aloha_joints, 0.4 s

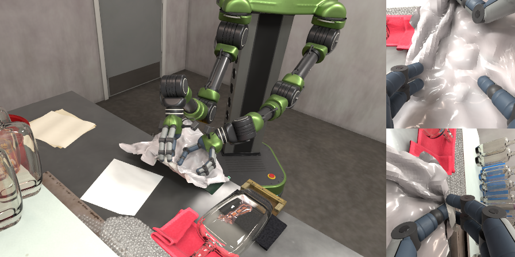R joints 33 38 97 17 -109 -5, 707 -538 874, 91 -21 -37, 31 -25 91, 0, tips 0 -4 145, 12 3 146, -12 2 147. L joints -45 55 39 58 -48 33, 654 -454 792, 67 -66 -34, -73 -67 -13, 70, tips 0 44 146, 12 -43 147, -12 -42 147. Torso joints 335. Camera 1350 -570 1403, -83 13 -55, 11 99 7
[-0.792, 0.962, 0.678, 1.006, -0.829, 0.577, 0.55, 0.000, 0.044, 0.146, 0.012, -0.043, 0.147, -0.012, -0.042, 0.147, 0.574, 0.666, 1.701, 0.290, -1.909, -0.081, 0.00, 0.000, -0.004, 0.145, 0.012, 0.003, 0.146, -0.012, 0.002, 0.147, 0.335]

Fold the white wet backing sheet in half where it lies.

[-0.790, 1.013, 0.526, 1.090, -0.781, 0.457, 0.56, 0.000, 0.045, 0.146, 0.012, -0.042, 0.147, -0.012, -0.043, 0.147, 0.574, 0.667, 1.700, 0.289, -1.908, -0.081, 0.00, 0.000, 0.017, 0.133, 0.012, -0.012, 0.138, -0.012, -0.016, 0.137, 0.335]
